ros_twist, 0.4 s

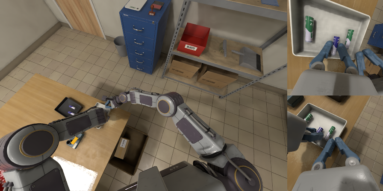R 479 144 40, 17 78 -60, 98 -5 21, 0. L 430 190 22, 34 20 -92, 71 -69 11, 12. Base. Camera 215 -19 675, 36 -13 -92, -34 -94 0

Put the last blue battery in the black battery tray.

right_twist: {linear: {x: 0.000, y: 0.000, z: 0.000}, angular: {x: 0.00, y: 0.00, z: 0.00}}
right_gripper: {position: 0.000}
left_twist: {linear: {x: 0.003, y: 0.003, z: 0.061}, angular: {x: 0.00, y: 0.00, z: 0.00}}
left_gripper: {position: 0.000}
cmd_vel: {linear: {x: 0.000, y: 0.000}, angular: {z: 0.000}}
